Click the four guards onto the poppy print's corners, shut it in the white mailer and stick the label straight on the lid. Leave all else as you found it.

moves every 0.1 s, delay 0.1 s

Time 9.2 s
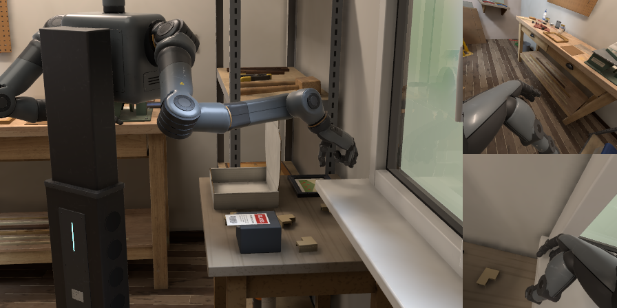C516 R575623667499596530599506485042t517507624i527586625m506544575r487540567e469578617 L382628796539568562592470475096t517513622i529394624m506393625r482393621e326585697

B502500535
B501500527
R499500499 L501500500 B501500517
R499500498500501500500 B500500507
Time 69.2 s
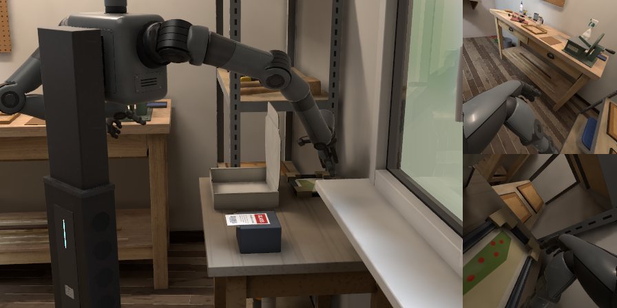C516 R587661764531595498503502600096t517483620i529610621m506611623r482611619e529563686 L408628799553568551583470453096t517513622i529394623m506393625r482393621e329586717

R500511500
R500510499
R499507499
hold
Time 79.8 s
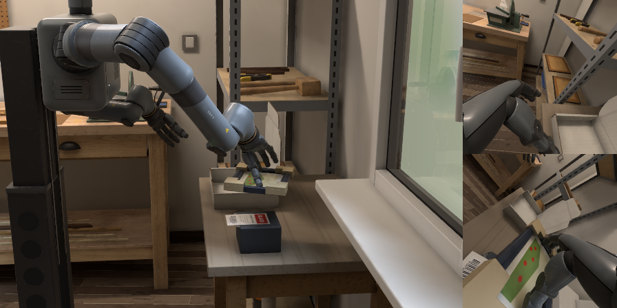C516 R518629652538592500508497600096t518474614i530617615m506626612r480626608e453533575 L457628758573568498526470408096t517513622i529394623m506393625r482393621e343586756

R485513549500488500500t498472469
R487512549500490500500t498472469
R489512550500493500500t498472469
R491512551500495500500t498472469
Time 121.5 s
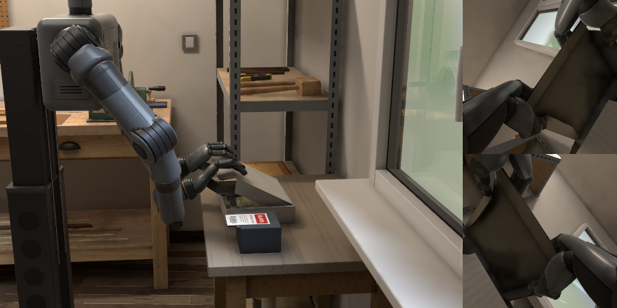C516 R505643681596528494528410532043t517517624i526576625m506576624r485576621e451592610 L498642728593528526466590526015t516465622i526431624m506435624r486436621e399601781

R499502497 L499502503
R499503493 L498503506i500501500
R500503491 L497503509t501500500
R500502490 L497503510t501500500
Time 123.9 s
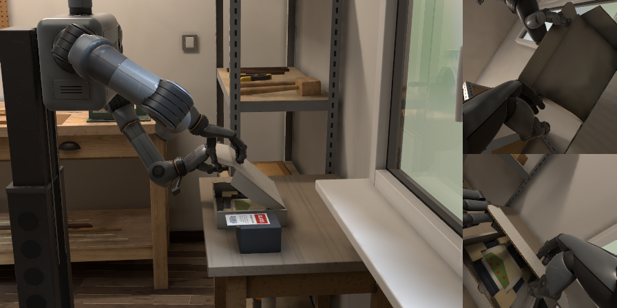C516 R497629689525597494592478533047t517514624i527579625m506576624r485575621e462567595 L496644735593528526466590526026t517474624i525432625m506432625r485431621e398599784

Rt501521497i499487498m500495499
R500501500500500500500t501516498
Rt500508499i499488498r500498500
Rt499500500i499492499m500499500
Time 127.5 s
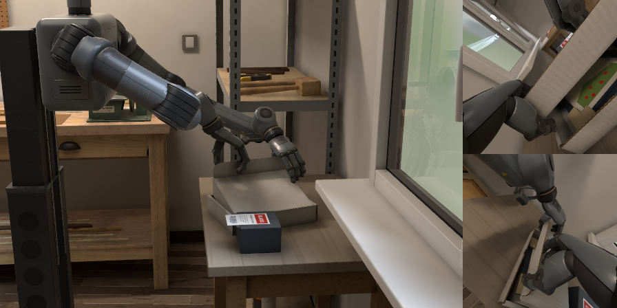C516 R497638701494600496598507520043t535521623i527586625m506576625r485576621e466572609 L550651713532593482473527592037t530473623i528408625m506431625r485431621e453588763

Rt475494499i497470494 L507543497t484491499i497537497
Rt495499500i500495499 L494536497t487491498i496545496
Rt502501500i501514504 L487530499t487489497i495552493
Rt505502501i502519505 L483529499i495557490
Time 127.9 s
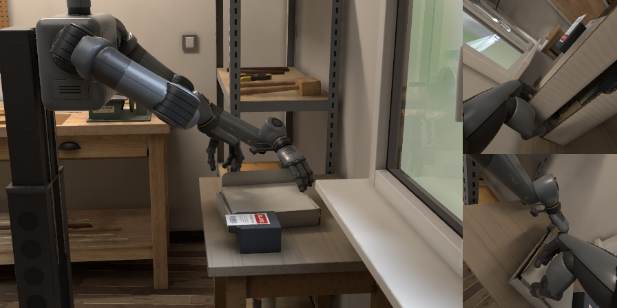C516 R493637705493600498595507530034t512515623i524556620m506576625r485576621e466571608 L553658712533592480473529592041t520474624i528401625m506431625r485431621e456588757

Ri501515503 L482528499513503504500t491490497i495560488
Ri501508501 L485528500i495560487
R502500500 Lt493491497i495560488
Li495560487
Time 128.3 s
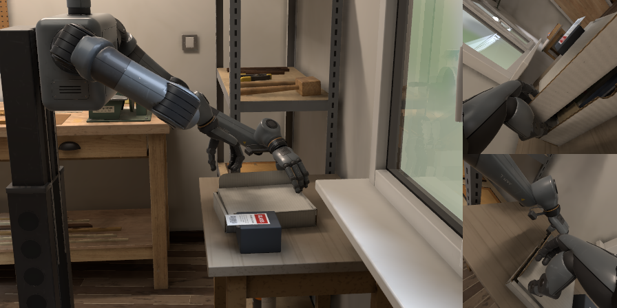C516 R493637705494600498594507532042t517517624i526575625m506576625r485576621e466571608 L549658712532593480471529591040t514473624i528402624m506431625r485431621e452590761

Lt495492497
hold
Lt496491498
R504502500 Lt497491498
R505502500
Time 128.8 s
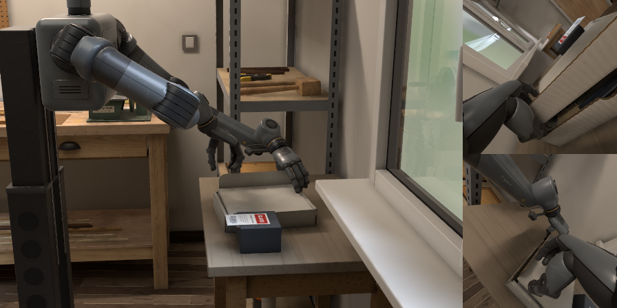C516 R493637705494600498594507532042t517517624i526576625m506576625r485576621e466571608 L549658711532593480471529591041t514474623i528403623m506432625r485431621e452590761

Lt498492498
Lm500499500
Lt499492498
Lt500491498
R502497498 L492524503511503503500
R503490495 L495519504506503502500t501491498
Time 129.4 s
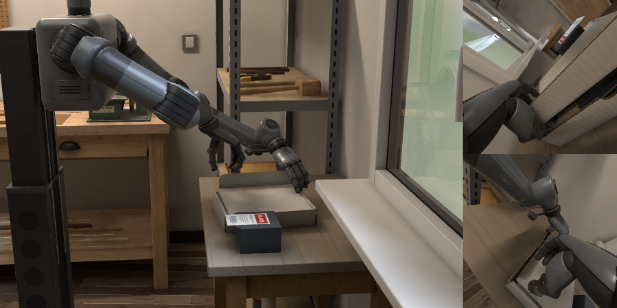C516 R494637704493600498594507532042t517517624i526576625m506576625r485576621e466571607 L550658711532593480472529591041t514475623i528403623m506431625r485431621e452591761

R504487488 L497513505501502500500
R504490480 L499509505497501499500t503490499m500501500
R505494474 L501507506496500499500t503489498i496549487
R505497472e493488474 L502506505496499499500t503487498i496543486
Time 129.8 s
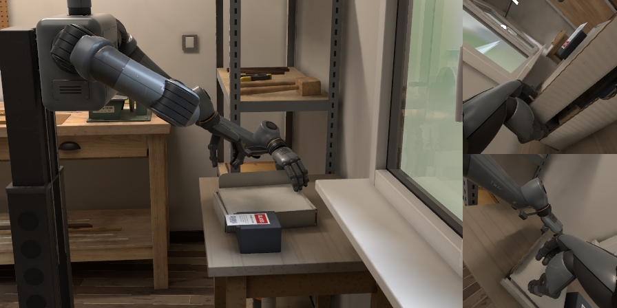C516 R495632698494600498594507532042t517517624i526576625m506576625r485576621e464568599 L549657711534588468474542587034t514478624i526423625m506431625r485431621e451592758

R505498473 L502506505497498500500t503486497
R505499478 L502506504498498500500t502485497i497531488
R503500486 L502506504501499500500t502484497i498526489
R502500494 Lt502483496i498523490
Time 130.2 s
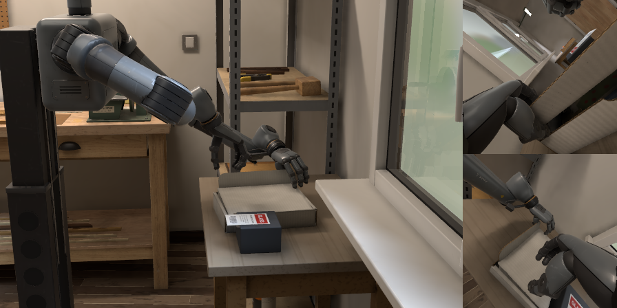C516 R496631687494600498594507532042t517517624i526576625m506576625r485576621e461564591 L550656712536584459474552581027t517479624i525438623m506432625r485431621e451593756

Lt501482496i498521491
Lt501482496i498520492
Lt501482496i498519493
Lt501481496i498518493
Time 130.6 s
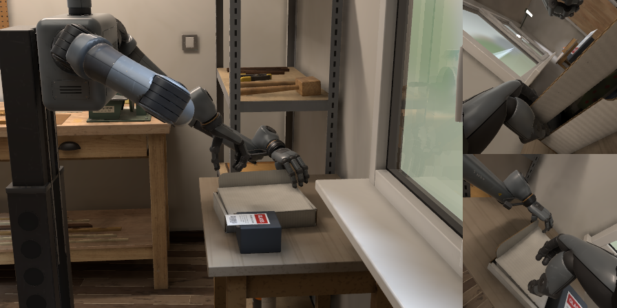C516 R496631686494600498594507532042t517517624i526576625m506576625r485576621e461564590 L550656712536584459474552582026t517478624i525438623m506432625r485431621e451593756

Li499517494
R501501500 Lt500481496i499516495
Li499516495
Li499515495
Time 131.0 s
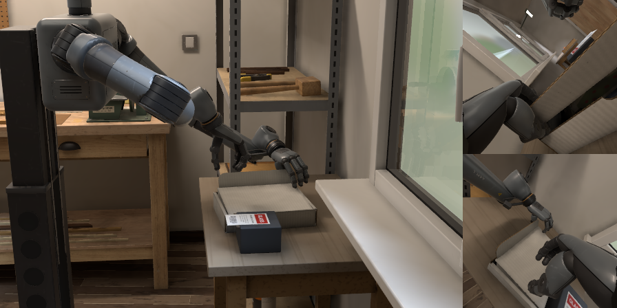C516 R496631686494600498594507532042t517517624i526576625m506576625r485576621e461564590 L550656712536583458474552581025t518476624i525437624m506432625r485431621e451593756

Lt500482495i499515495
Li499514496
R501501499 L502506500i499513496
L502503500i499513496
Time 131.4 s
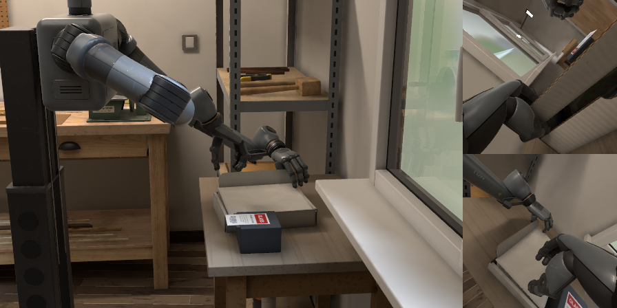C516 R496631686494600498594507532042t517517624i526576625m506576625r485576621e461564590 L550656712536583458474552581024t518475624i525436624m506432625r485431621e451593756

L501499499504500501500t499483495i499512496
R501501500 L500498500t499484496
L499499501i499511497
L497500508503495500500
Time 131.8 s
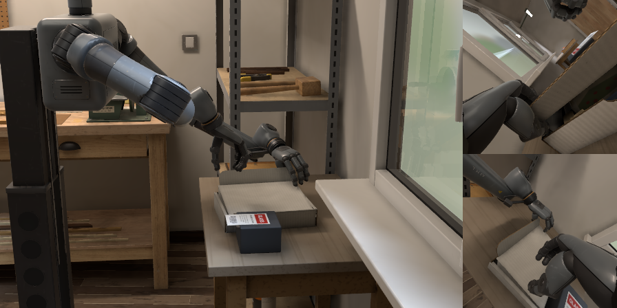C516 R496631686493600498594507532042t517517624i526576625m506576625r485576621e461564590 L550654713536584459474551582022t517472623i525434624m506432625r485431621e450593758

L494502517503490500500t499488497i499512497
L490503526502485500500t500491497i499512496
L486503531502481500500t500493498
L481504532502480500500t500495499
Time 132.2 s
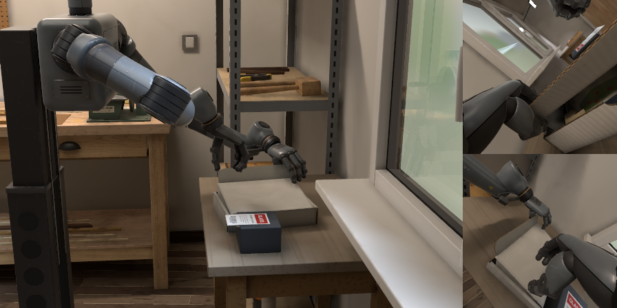C516 R496631686493600498594507532042t517517624i526576625m506576625r485576621e461564590 L547653720541584466461550577019t516467622i525432625m506432625r485431621e437598768

R500500501 L478503530502480500500t500497499
L475502525502480501500t501499499i499509497
L473501519501480501500t501504501i500502499
L471501515501480500500t501508502i500499500
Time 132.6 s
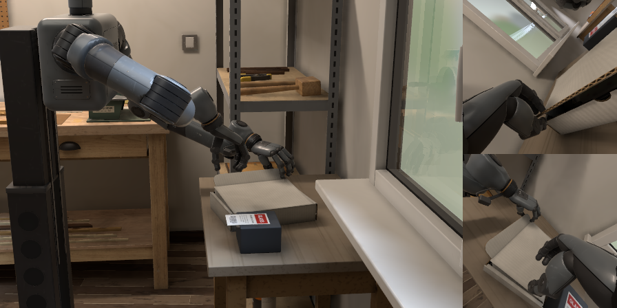C516 R496631686493600498594507532042t517517624i526576625m506576625r485576621e461564590 L538654732549585481439549563012t516465621i525442622m506432625r485431621e418601778

L470501513500480499500t500509502i500497501
L469501511500480500500i500496502
L469501508500481500500i500496502
L469500505500481500500i500496501
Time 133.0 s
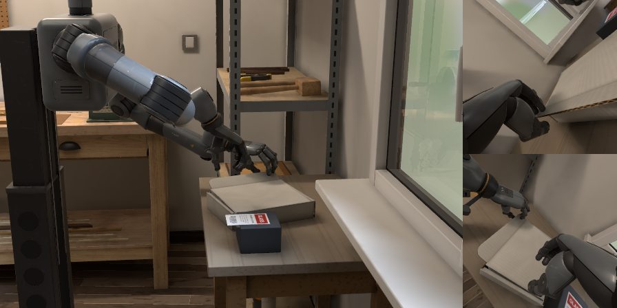C516 R496631686493600498594507532042t517517624i526576625m506576625r485576621e461564590 L525654738552585497423549542023t517474623i525437624m506432625r485431621e402599783

L468501502500480500500i500497500
L468501500500480500500i500498500
L469500497500481500500i500499500
L470500494500481500500i500498500
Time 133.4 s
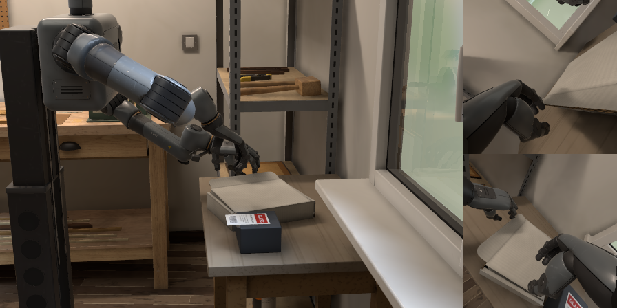C516 R496631686493600498594507532042t517517624i526576625m506576625r485576621e461564590 L513654740552585510415549520026t517475623i525433624m506432625r485431621e393600782

L470500492501480500500
L472500490501481500500
L474501488500482500500e484509471
L479501489500485500500
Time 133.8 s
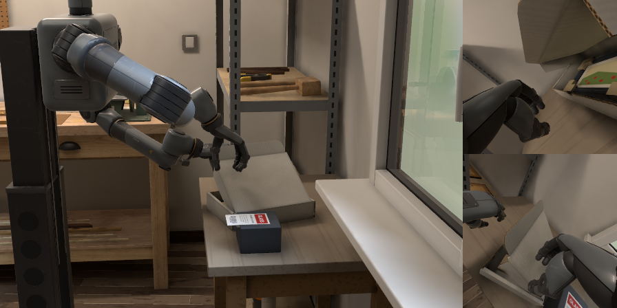C516 R496631686493600498594507532042t517517624i526576625m506576625r485576621e461564590 L498654737546585526413549492027t517475623i526431624m506432625r485431621e380605767

L486500491500489500500
L493500495500494500500
hold
hold
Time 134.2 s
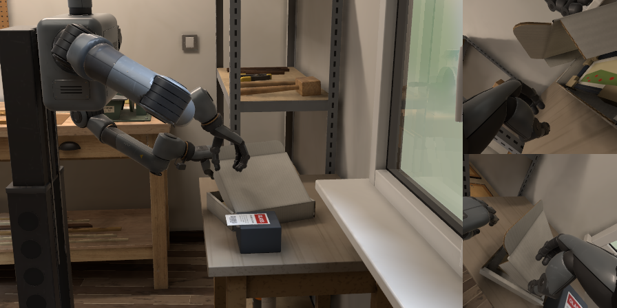C516 R496631686493600498594507532042t517517624i526576625m506576625r485576621e461564590 L492654734542585532415549480027t517475624i526431624m506432625r485431621e377607762

hold
R500491499 L505501502500507501500t500502500i500499500m500498500r500499500
R500480498 L511500505499515503500
R501473500 L515499508498522503500r500499500
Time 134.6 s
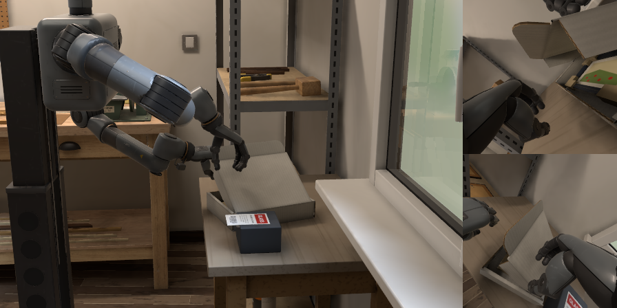C516 R496628686493600498594507532042t517517624i526576625m506576625r485576621e461562590 L494654734543586529413548487028t517476624i526431624m506431625r485431621e379605767

R501471503e506483500 L518499509497526503500
R502473512500501499500 L520500509497528504500
R503478520500503498500 L520500508497528504500e529474545
R504484527500503498500 L520500507497528504500
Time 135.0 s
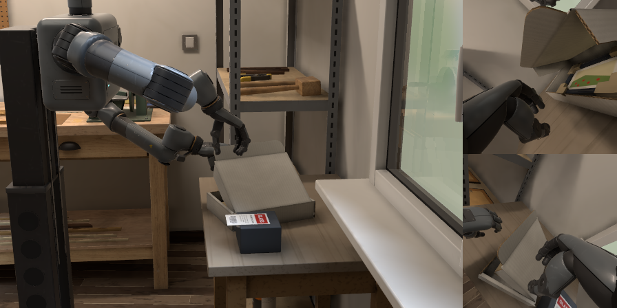C516 R497616689495600498595506531042t517517624i526576625m506576625r485576621e465557593 L502654737545589508412543519030t517477623i526430624m506430625r485430621e388596785

R505489530501503498500 L521500505497528504500
R505492531501504497500 L521500502497528504500
R505492529501504497500 L521501500497528504500
R504493524501503498500 L521501498497528504500
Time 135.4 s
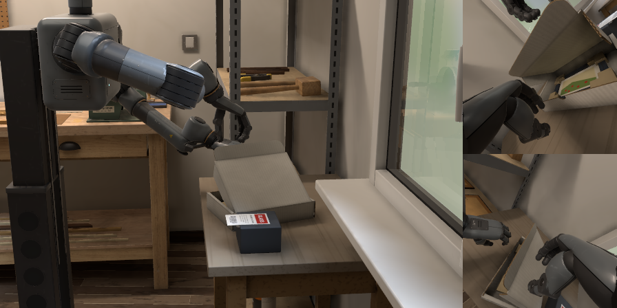C516 R499612702498600499597502526042t517517624i526576625m506576625r485576621e471559606 L511654738539591487425540553030t517477623i526430624m506430625r485430621e405586796

R503496517e506498518 L521501495497528505500
R501498508500501499500 L522501492497528505500
R500499502500500499500 L521500491498526504500
R500500499 L517500490498521503500
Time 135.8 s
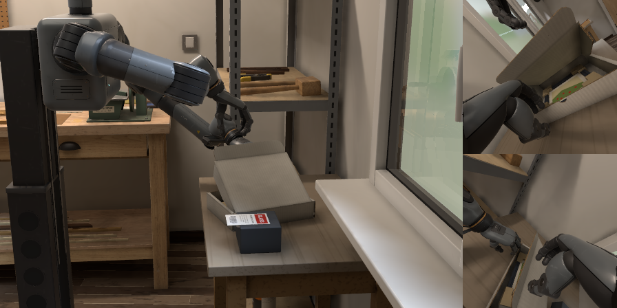C516 R500610709500600500597500523042t517517624i526576625m506576625r485576621e472558611 L520655735524592469451539578030t517477623i526430624m506430625r485430621e427583794

L512500492499515503500
L505500496499508502500
hold
L499500500
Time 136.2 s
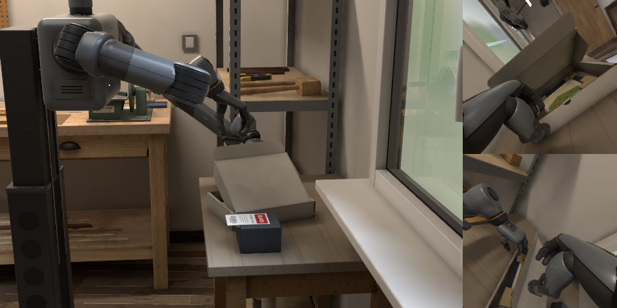C516 R501610708500600500597500524042t517517624i526576625m506576625r485576621e472558611 L524655732514592464465539585030t517477623i526430624m506430625r485430621e436583789

hold
hold
hold
R500499499
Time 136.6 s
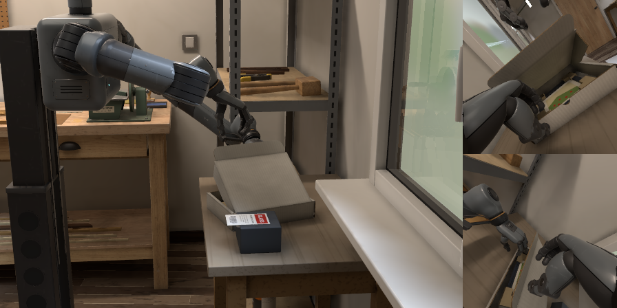C516 R500610708500600500597500524042t517517624i526576625m506576625r485576621e472558611 L524655732514592464465539585030t517477623i526430624m506430625r485430621e436583789

hold
R499499500
L500500499
L500500499
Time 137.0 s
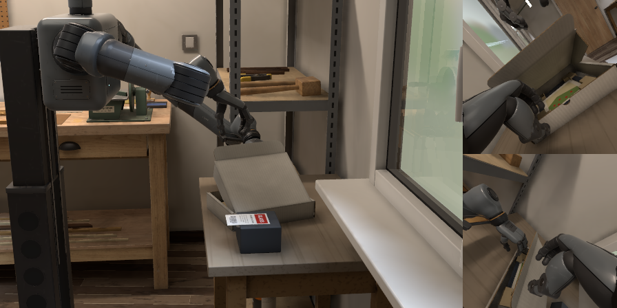C516 R500610708500600500597500524042t517517624i526576625m506576625r485576621e472558611 L524655732514592464465539585030t517477623i526430624m506430625r485430621e436583789

hold
L501502497t500495500i500504500m500505500r500505500
L502506493500501499500
L503510491t500495500m500505500r500505500
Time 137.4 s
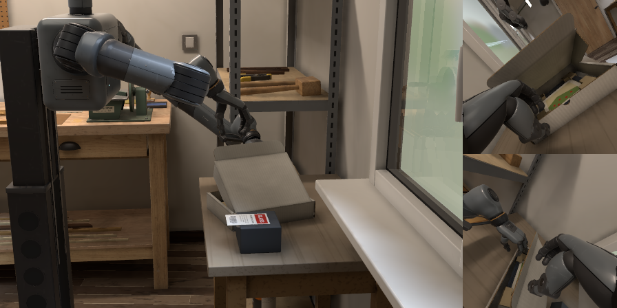C516 R500610708500600500597500524042t517517624i526576625m506576625r485576621e472558611 L524655731514592464465539585026t517474624i525432624m506432625r486432621e436584788

L503512493t500496500i500504500m500505500r500505500
L502513495t500496500i500504500m500505500r500505500
L501512498t500496500i500504500m500505500r500505500
L500508499t500496500i500504500m500505500r500505500
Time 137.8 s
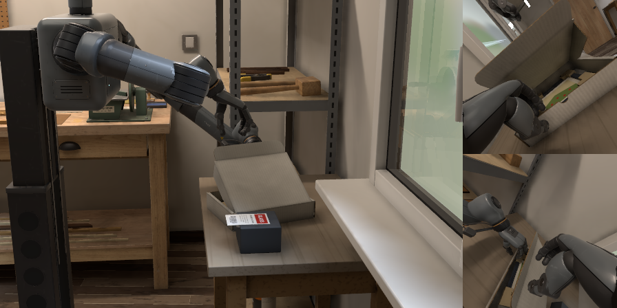C516 R500610708500600500597500524042t517517624i526576625m506576625r485576621e472558611 L525661728515592464466539585015t517469624i525437624m506439625r486439621e438587783

L500504499t500496500i500504500m500505500r500505500
Lt500496500i500504500m500505500r500500499
Lt500496500i500504500m500506500r500499500
Lt500496500i500504500m500501499
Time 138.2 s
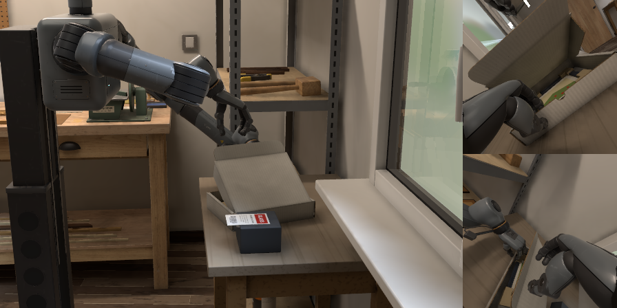C516 R500610708500600500597500524042t517517624i526576625m506576625r485576621e472558611 L525663727515592464466539585005t517464624i525441624m506444625r486442621e438587782

Lt500496500i500504500m500500499
Lt500495500i500505500
Lt500498499i500502499m500503499r500501500
Lt501493497i500505498m500505498r500502499
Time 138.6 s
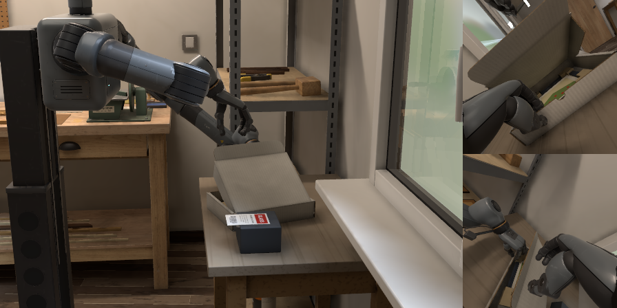C516 R500610708500600500597500524042t517517624i526576625m506576625r485576621e472558611 L525663727515592464466539585001t517461624i524444625m506443625r486441621e438587782

Lt502488495i499508496m500507497r500503499
Lt502486494i499508496
Li499508497
hold
L500498501
hold
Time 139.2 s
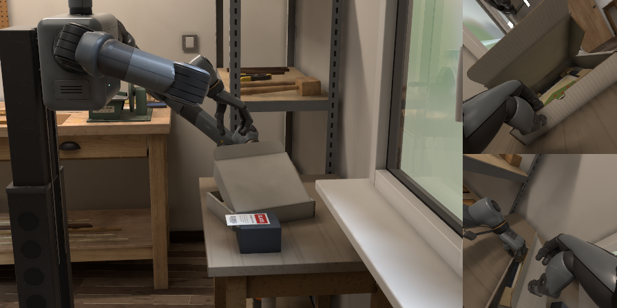C516 R500610708500600500597500524042t517517624i526576625m506576625r485576621e472558611 L525663728515592464466539586000t517460623i524445624m506445625r486443621e438587783

hold
hold
L494498504500494500500
L488498507500488500500
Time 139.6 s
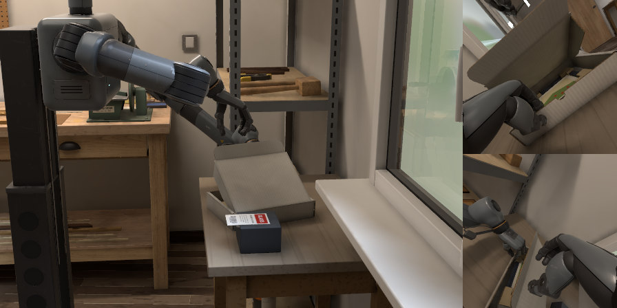C516 R501610708500600500597500524042t517517624i526576625m506576625r485576621e472558611 L525662728516592465463539584000t517460623i524445624m506445625r486443621e436587784

L483498509500486500500
L481498508500484500500
L481499507500483499500
L481499506499484499500i500506498r500504499
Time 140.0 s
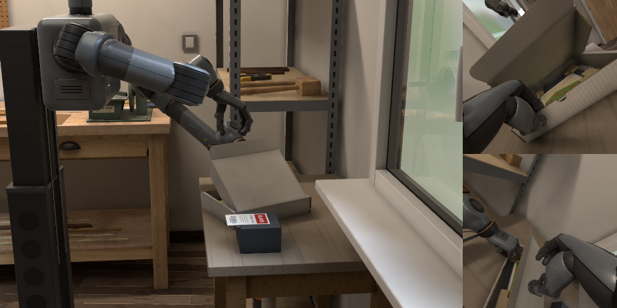C516 R500610708500600500597500524042t517517624i526576625m506576625r485576621e472558611 L517662732524592470444538573000t516461623i524446624m506444625r486441621e421588792

L481499506499484500500
L481499504500483500500
L481499502500483499500
L481499500500483499500t503485495i500504498r501507497
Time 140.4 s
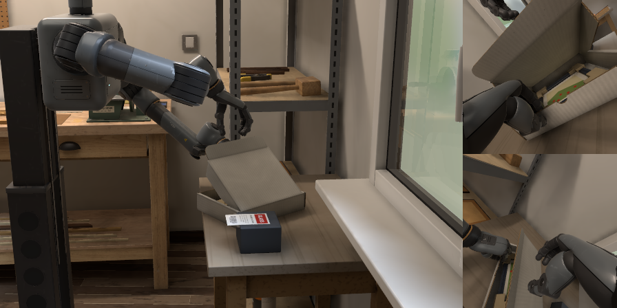C516 R500610708500600500597500524042t517517624i526576625m506576625r485576621e472558611 L509662735531592476428539557000t516462623i524447624m506444625r486440622e406590793

L481499499499483500500
L482499497499483500500
L481499495500483499500
L481499493500483499500
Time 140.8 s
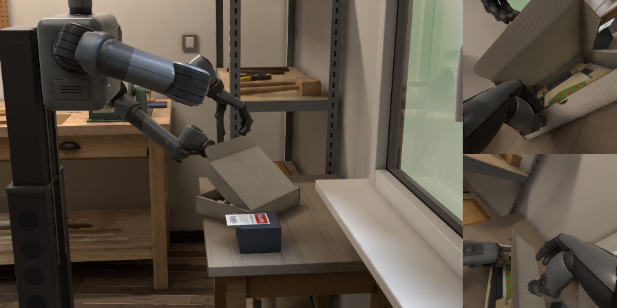C516 R500610708500600500597500524042t517517624i526576625m506576625r485576621e472558611 L500662734536592484416539538000t516462623i524447623m506444625r486440622e390595787

L481499491500483500500e465515469
L482499489500483500500e468514464
L484500487500483499500t504485495i500503499e468515456
L485500486500483499500
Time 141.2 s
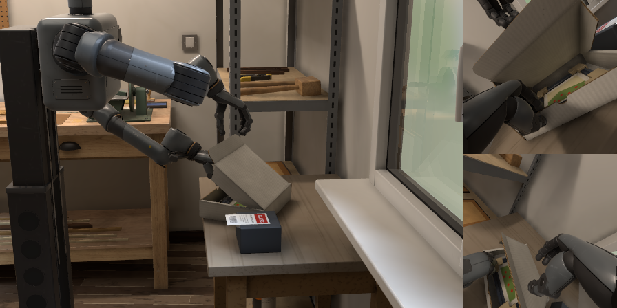C516 R500610708500600500597500524042t517517624i526576625m506576625r485576621e472558611 L492662730538592494409539515000t516461623i524447624m506444625r486441621e375601772

L486499484500483500500
L488499484500484500500
L490500485500487500500e488503464
L493500489500490499500e494501479
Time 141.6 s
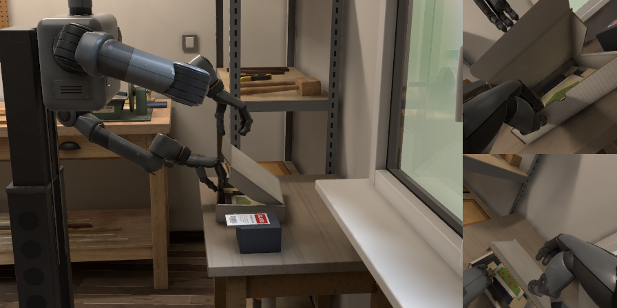C516 R500610708500600500597500524042t517517624i526576625m506576625r485576621e472558611 L487662723539592503408539494000t517461623i524446624m506445625r486443621e366604753

L497499494500495499500
hold
hold
hold
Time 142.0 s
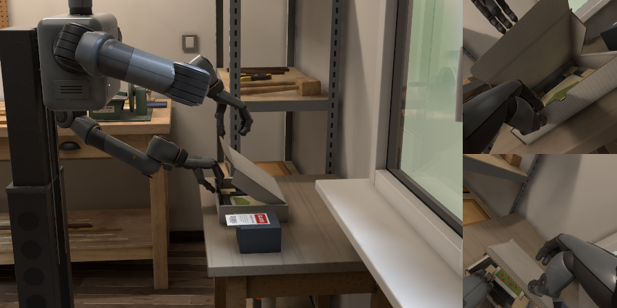C516 R500610708500600500597500524042t517517624i526576625m506576625r485576621e472558611 L486662722539592504409539490000t517461623i524446624m506445625r486443621e366605751

Lt502490497m500504499r500503499
Lt501497499i500501499m500501499r500501500
Lt500501500i500499500m500499500r500499500
Lt500501500i500499500m500498500r500499500
Lt500501500i500498500m500498500r500498500
Lt500501500i500497500m500497500r500497500
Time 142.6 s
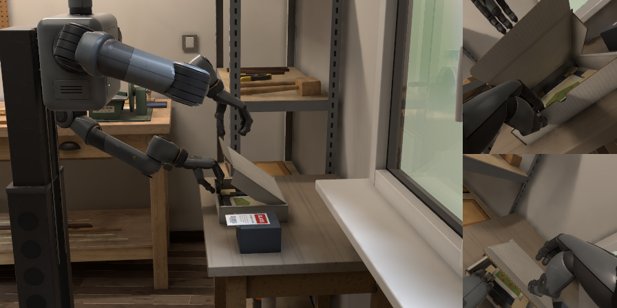C516 R500610708500600500597500524042t517517624i526576625m506576625r485576621e472558611 L486662722539592504409539490003t516463623i524444624m506443625r486441621e366604751

Lt500505499i501494500m500494499r499494500
Lt500512500i501489501m500489500r499491500
Lt500510500
L500500500
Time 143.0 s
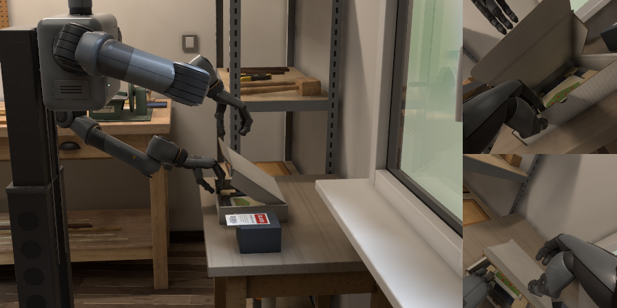C516 R500610708500600500597500524042t517517624i526576625m506576625r485576621e472558611 L486662722539592504409539490019t516471623i525436625m506435625r486434621e365604751

hold
Li500499500
hold
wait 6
L500498500
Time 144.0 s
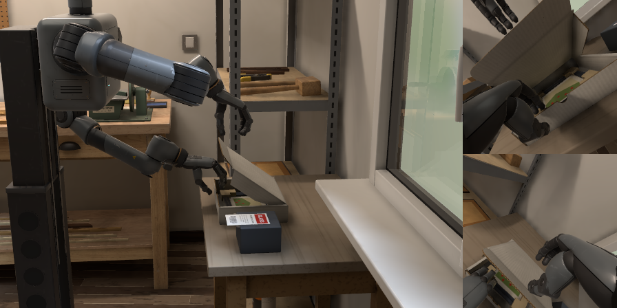C516 R500610708500600500597500524042t517517624i526576625m506576625r485576621e472558611 L486662722539592504409539490027t516475623i525432625m506431625r485431621e366605751

L500495500
L499491500
L497486500
L493484499
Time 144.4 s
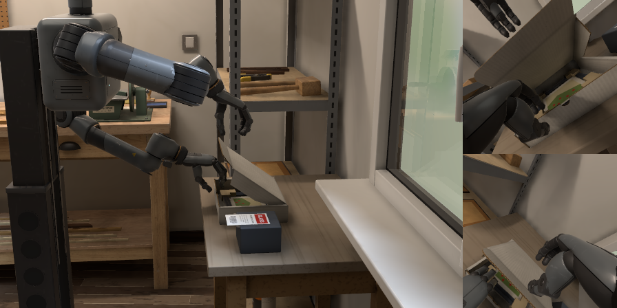C516 R500610708500600500597500524042t517517624i526576625m506576625r485576621e472558611 L485658722539592504409539490027t516475623i525432625m506431625r485431621e364604751

L490485499
L483487499
L480489498
L486494499
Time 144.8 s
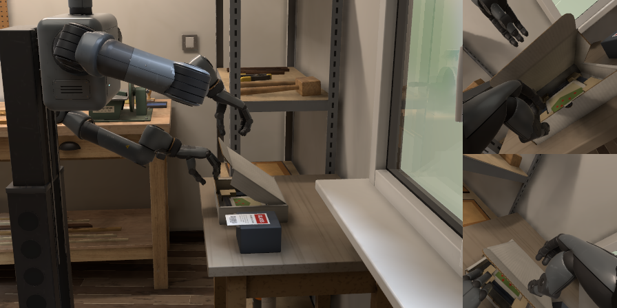C516 R500610708500600500597500524042t517517624i526576625m506576625r485576621e472558611 L479652721539592504409539490027t516475623i525432625m506431625r485431621e357600751

hold
L500501500
hold
hold
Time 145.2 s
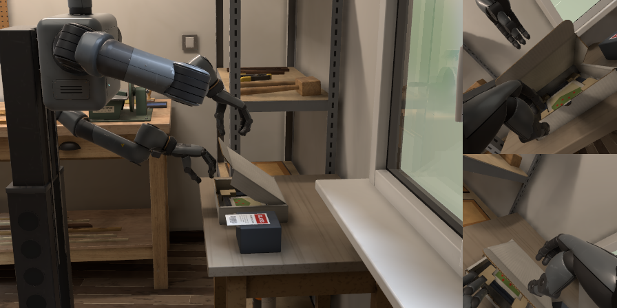C516 R500610708500600500597500524042t517517624i526576625m506576625r485576621e472558611 L478652721539592504409539490027t516475623i525432625m506431625r485431621e356599751

hold
hold
L499501500
hold
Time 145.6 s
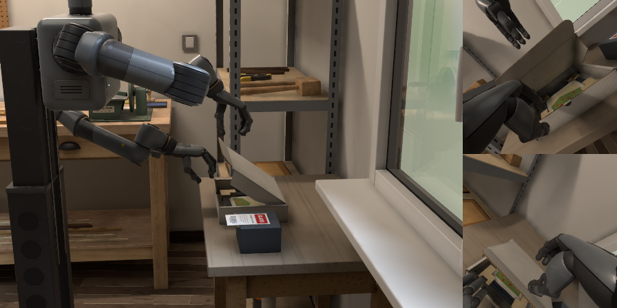C516 R500610708500600500597500524042t517517624i526576625m506576625r485576621e472558611 L477652721539592504409539490027t516475623i525432625m506431625r485431621e356599751

hold
hold
L498498512
L496496527501501500500
L493495541501502500500e492485530
